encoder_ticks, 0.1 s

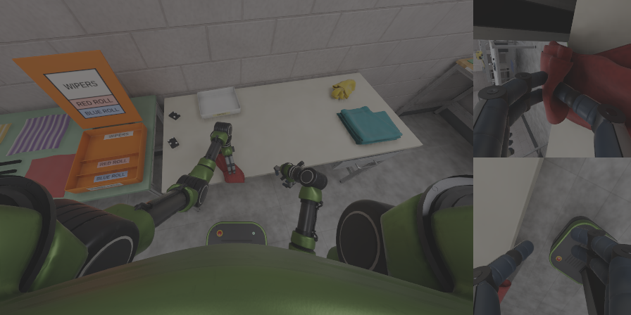R joints 15 -24 129 36 -75 123, 382 -231 882, 14 2 -99, -75 -65 -12, 43, tips 0 -30 145, 12 29 147, -12 29 147. L joints -17 24 63 9 -102 -147, 439 28 839, -82 -22 -53, 51 14 -85, 6, tips 0 10 143, 12 -13 147, -12 -14 146. Torso joints 658. Base. Head 0 62. Camera 97 -1 1645, 47 0 -88, 0 -100 0
2223,1779,3515,2461,1195,3444,43,0,-30,145,12,29,147,-12,29,147,1855,2322,2765,2155,883,373,6,0,10,143,12,-13,147,-12,-14,146,658,0,0,2048,2048,2753

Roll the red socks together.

2223,1779,3515,2461,1195,3444,42,0,-31,145,12,29,147,-12,29,146,1854,2319,2776,2156,875,375,34,0,28,145,12,-25,146,-12,-25,146,658,0,0,2048,2048,2753
